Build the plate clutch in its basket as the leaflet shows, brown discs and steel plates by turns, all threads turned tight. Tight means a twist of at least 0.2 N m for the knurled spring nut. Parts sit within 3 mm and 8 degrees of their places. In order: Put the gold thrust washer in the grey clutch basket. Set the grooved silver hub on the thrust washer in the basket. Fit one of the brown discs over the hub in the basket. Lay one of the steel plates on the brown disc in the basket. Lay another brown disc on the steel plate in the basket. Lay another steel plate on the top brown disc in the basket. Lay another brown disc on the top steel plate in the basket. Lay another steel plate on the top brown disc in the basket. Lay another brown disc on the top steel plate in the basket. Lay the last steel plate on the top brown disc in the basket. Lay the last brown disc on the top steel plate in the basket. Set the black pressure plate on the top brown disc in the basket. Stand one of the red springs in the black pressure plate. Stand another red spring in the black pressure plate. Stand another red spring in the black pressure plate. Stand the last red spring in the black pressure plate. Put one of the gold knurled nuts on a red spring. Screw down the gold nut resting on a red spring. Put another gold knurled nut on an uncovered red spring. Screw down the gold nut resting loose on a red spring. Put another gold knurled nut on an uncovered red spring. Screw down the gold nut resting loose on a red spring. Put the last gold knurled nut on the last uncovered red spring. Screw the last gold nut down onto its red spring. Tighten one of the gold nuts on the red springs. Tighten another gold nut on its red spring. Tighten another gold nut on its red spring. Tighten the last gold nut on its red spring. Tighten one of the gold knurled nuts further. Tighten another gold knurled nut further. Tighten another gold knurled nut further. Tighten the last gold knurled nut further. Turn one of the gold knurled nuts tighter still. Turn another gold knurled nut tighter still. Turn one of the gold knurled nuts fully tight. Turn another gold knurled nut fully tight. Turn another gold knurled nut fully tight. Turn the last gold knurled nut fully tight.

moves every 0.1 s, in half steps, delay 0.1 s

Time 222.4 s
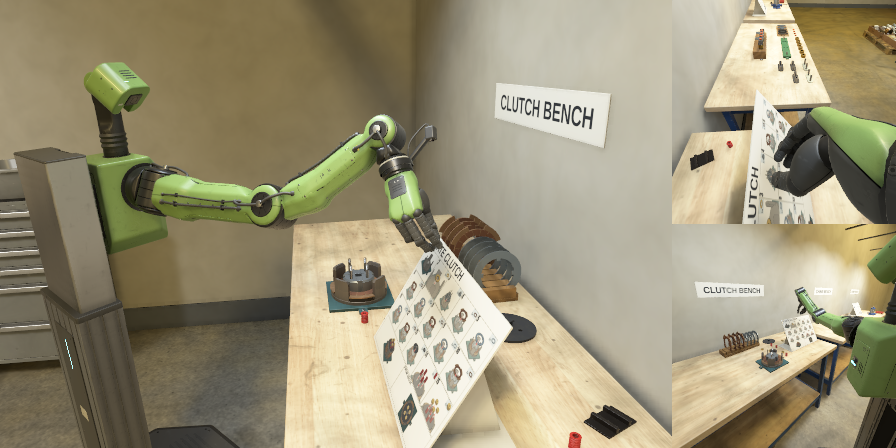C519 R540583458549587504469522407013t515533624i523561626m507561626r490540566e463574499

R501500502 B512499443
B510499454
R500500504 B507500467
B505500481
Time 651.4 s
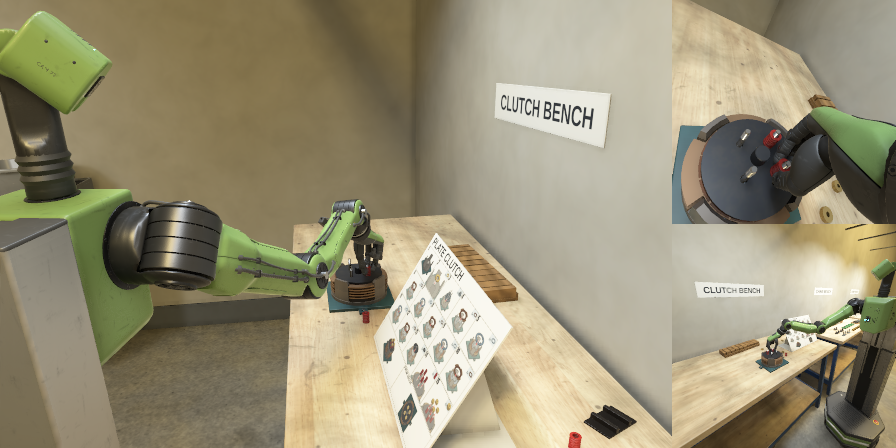C519 R515641561500600500557500582010t515533624i524558626m506558625r490543556e479603472

Rt500499500i500499500m500499500
Rt500499500i500502500m500502500
Rt500498500i500503500m500503500
Rt500497500i500504500m500504500
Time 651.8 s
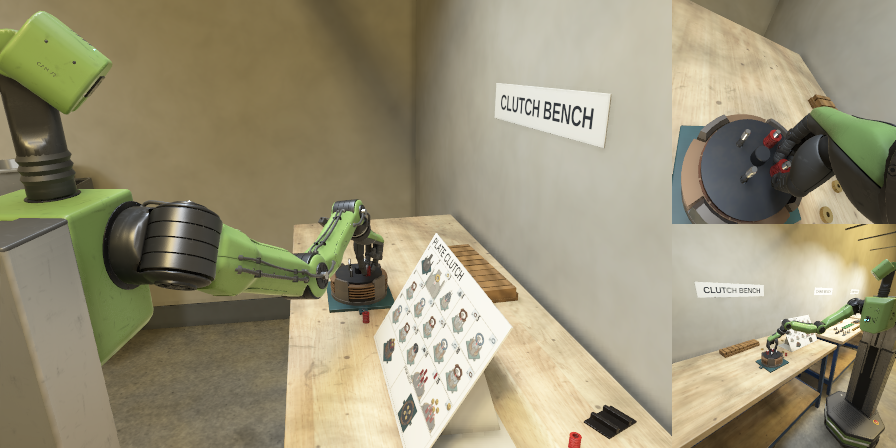C519 R515641561500600500557500582013t514531625i524559626m506560625r490543556e479603472

Rt500495500i500508500m500506500r500499502
Rt501497499i500506499m500504500r500499505
Ri500503499r500499505
Rt501500500r500499505
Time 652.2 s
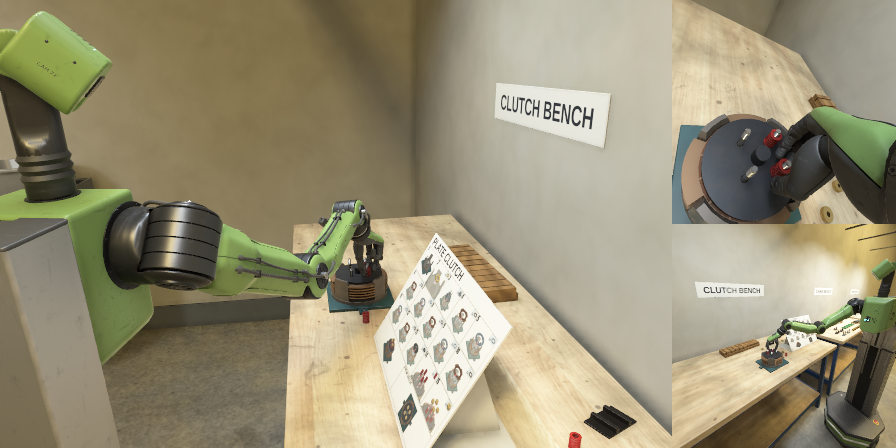C519 R515641561500600500557500582023t515527624i524566625m506565625r490542559e479603472

Rr500499505
R500490500r500499504
R500472500r500499503
R500460500
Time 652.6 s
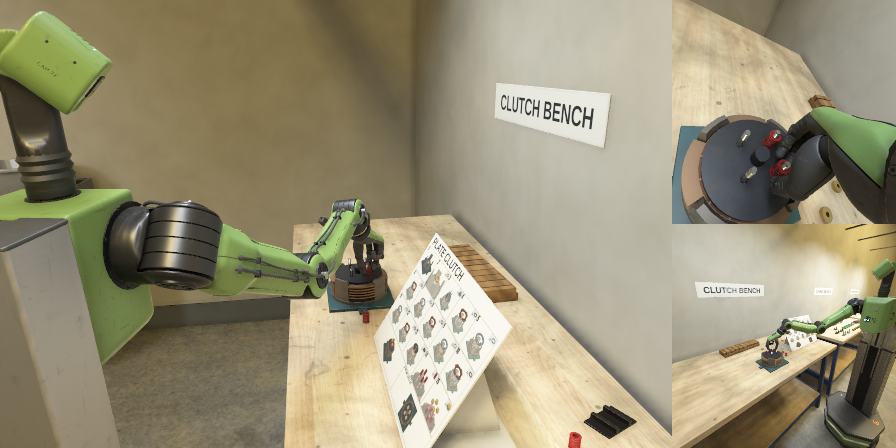C519 R515640561500600500557500582024t515527624i524566625m506565625r490541565e479603472

R500460500
R499472497
hold
R500498500
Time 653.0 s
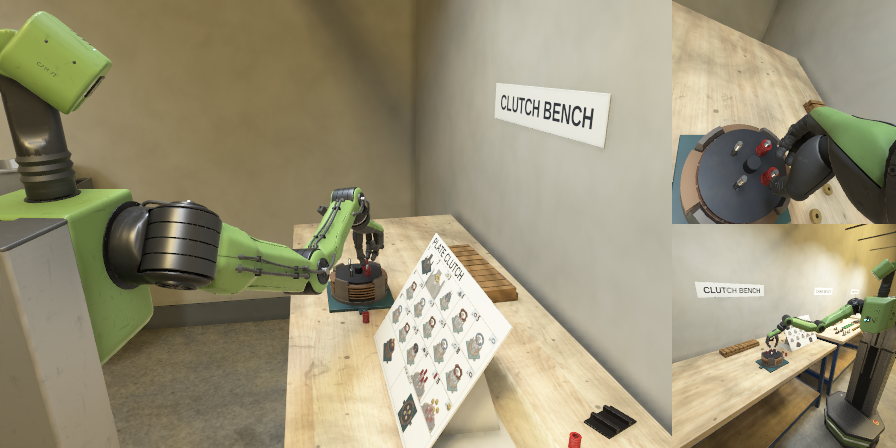C519 R515633561500600500557500582023t515527624i524566625m506565625r490540566e479601473

hold
hold
R499496480502506501500t500495500i500505500m500506500
R499496457502512501500
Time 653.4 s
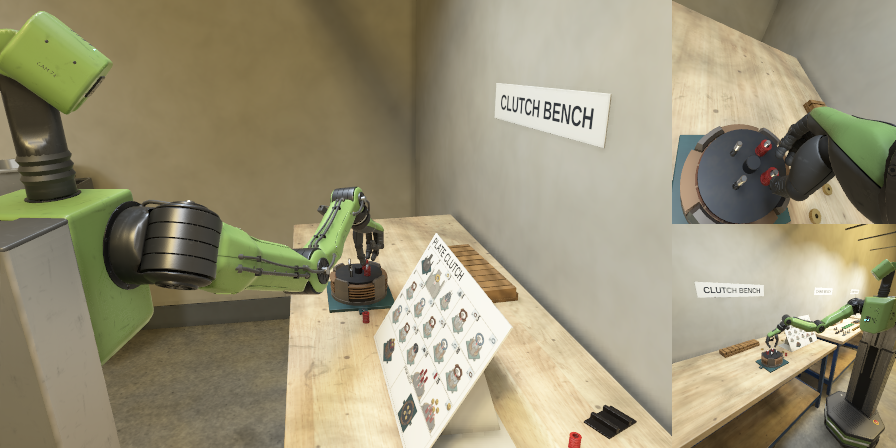C519 R515633561500600500557500582024t515527624i524566625m506566625r490540566e479601473

R494504428503514499500
R490512409501514498500t500499500
R487526402499514497500
R488536404498514499500
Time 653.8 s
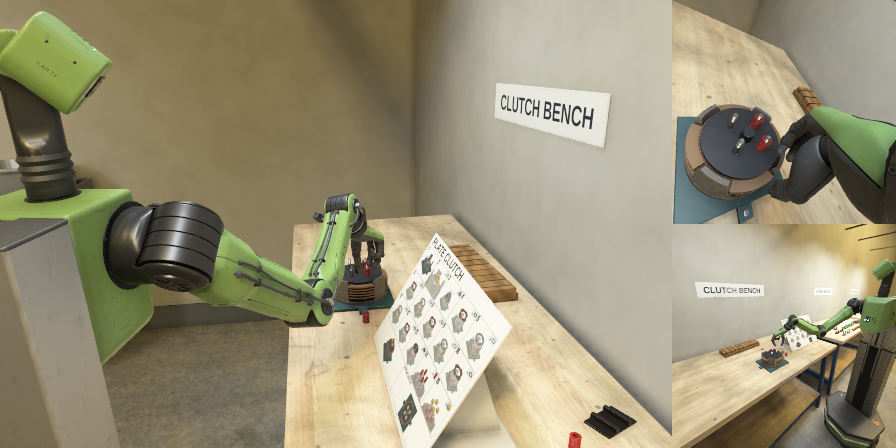C519 R514634545501600502565498576034t515523624i524571625m506571625r490540566e481614462

R488544415497516501500
R491546431496516505500
R494552459
R498556487
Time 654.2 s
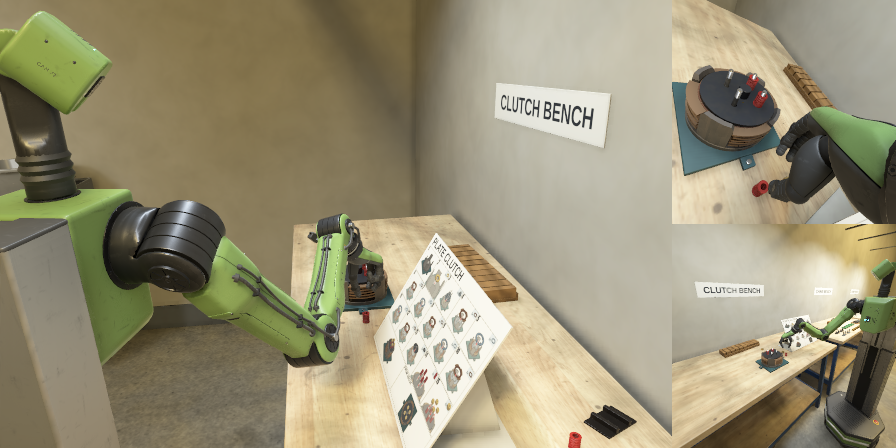C519 R512643529501600500573499569033t515523624i524571625m506571625r490540566e483625447

R498554499499498502500
R499542502500496500500
R498524499
R500508500
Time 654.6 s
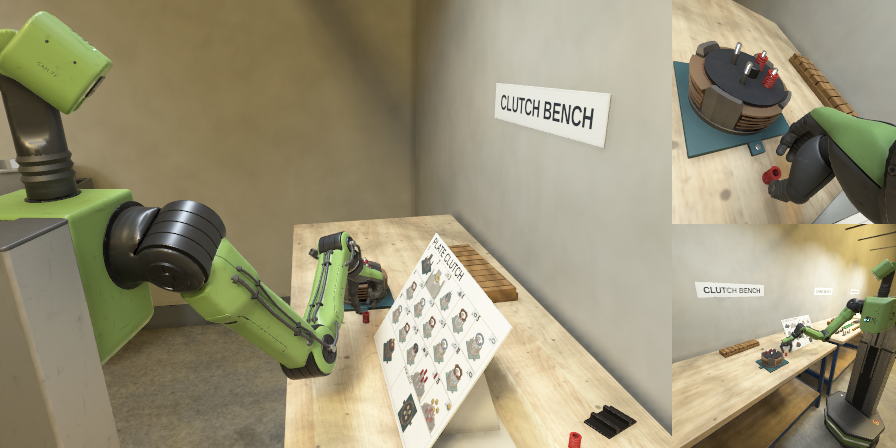C519 R512653528500600500572500570033t515523624i524571625m506571625r490540566e481628442

hold
R500500500
R500502500
R501510498
R501520498
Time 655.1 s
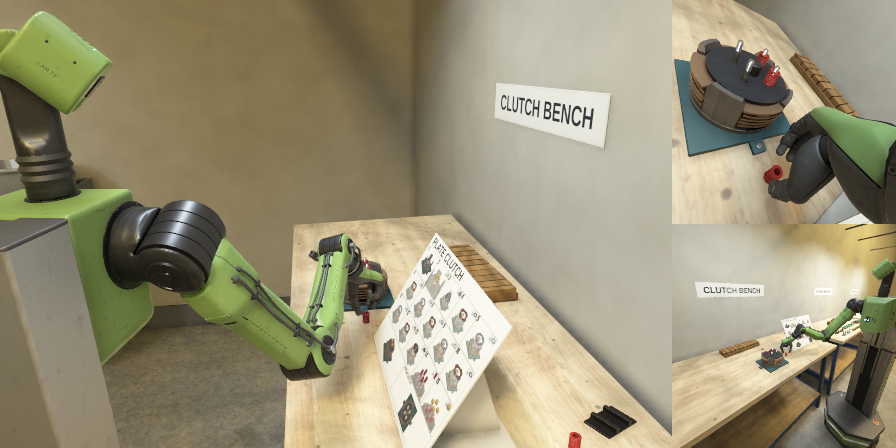C519 R512653528500600500572500570033t515523624i524571625m506571625r490540566e481629442

R501524498
R501524498
R501514498
hold
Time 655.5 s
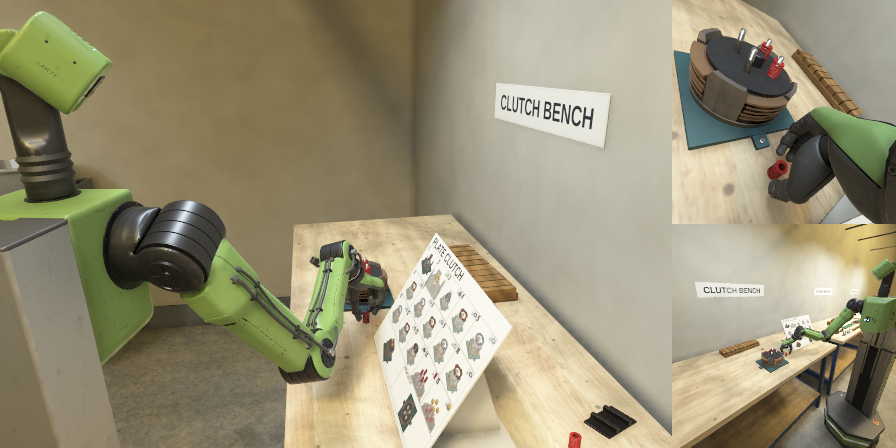C519 R512658528500600500572500570033t515523624i524571625m506571625r490540566e481630441

hold
Rt500505500i500497500m500496500
Ri500496500
Rt500505500i500496500m500495500
Rt500504500i500496500m500495500
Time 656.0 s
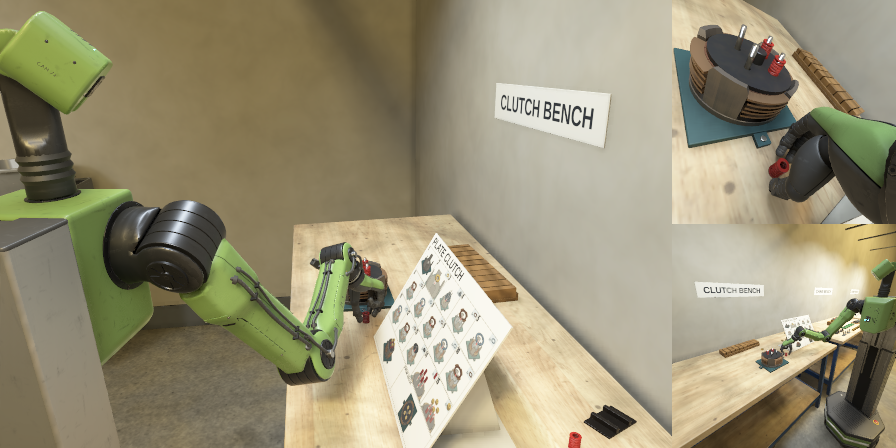C519 R512658528500600500572500570027t515526624i524569625m506568625r490540566e481630440

Rt500504500i500496500m500495500
Rt500504500i500496500m500495500
Rt500504500i500496500m500495500
Rt500504500i500496500m500495500
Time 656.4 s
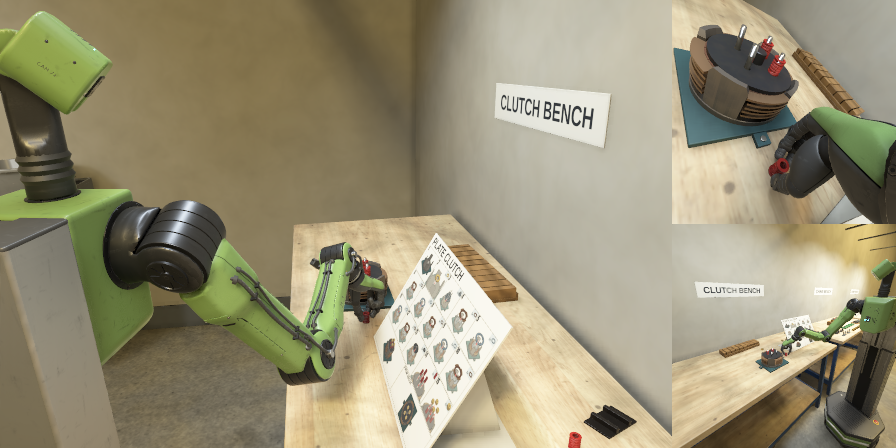C519 R512658528500600500572500570017t515531624i524564625m506562625r490540566e481630440

Rt500505500i500495500m500495500
Rt500502500i499499500m500499500
Rt500506498i499498499m500499499r500500499
Rt501511496i499496498m500497497r500500497
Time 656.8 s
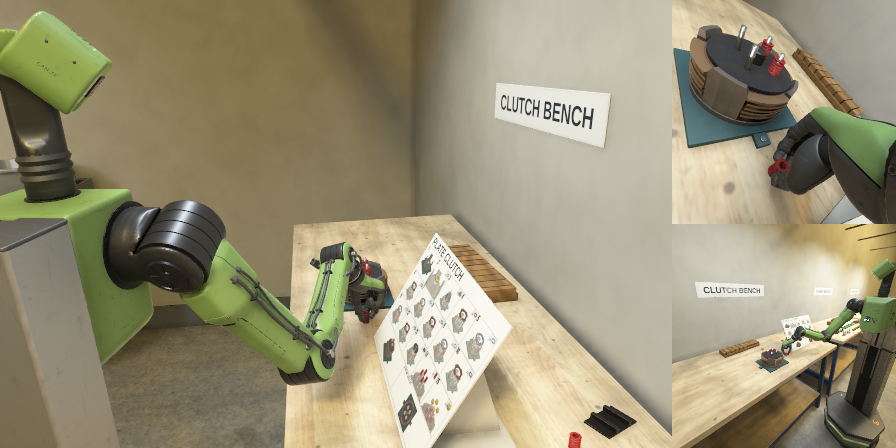C519 R512658528500600500572500570012t515533625i524561626m506559626r490540566e481630440

Rt501512496i499495498m500495497
Ri499493498m500494497r500500497
Rm500494498r500500497
Rr500500497
